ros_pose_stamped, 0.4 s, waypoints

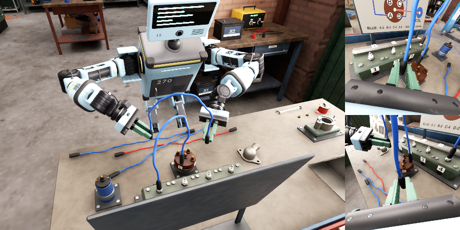R 621 -253 153, 45 71 -54, 84 -54 -1, 15. L 704 -41 146, 72 -56 -40, -62 -78 -1, 16. Camera 1239 -351 717, -76 24 -61, 30 96 0
right_pose: {position: {x: 0.6208, y: -0.2530, z: 0.1526}, orientation: {x: -0.770, y: -0.419, z: -0.421, w: 0.233}}
right_gripper: {position: 0.0154}
left_pose: {position: {x: 0.7040, y: -0.0409, z: 0.1461}, orientation: {x: 0.790, y: -0.279, z: 0.518, w: 0.174}}
left_gripper: {position: 0.0155}

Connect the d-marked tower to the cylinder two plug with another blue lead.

right_pose: {position: {x: 0.6418, y: -0.1989, z: 0.1346}, orientation: {x: -0.769, y: -0.378, z: -0.462, w: 0.229}}
right_gripper: {position: 0.0004}
left_pose: {position: {x: 0.7461, y: -0.0659, z: 0.1326}, orientation: {x: 0.778, y: -0.214, z: 0.570, w: 0.156}}
left_gripper: {position: 0.0002}
